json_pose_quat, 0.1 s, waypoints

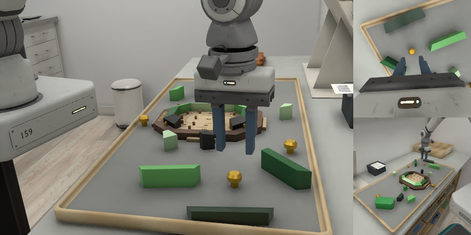R 627 1 88, 0 0 -100, -99 -13 0, 36. Camera 832 -497 340, -50 79 -35, 86 51 -7
{"arm": {"position": [0.627, 0.001, 0.088], "rotation": [0.003, -0.751, 0.661, -0.001], "gripper": 0.036}}

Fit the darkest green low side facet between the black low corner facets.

{"arm": {"position": [0.641, -0.053, 0.086], "rotation": [0.002, -0.462, 0.887, 0.000]}}
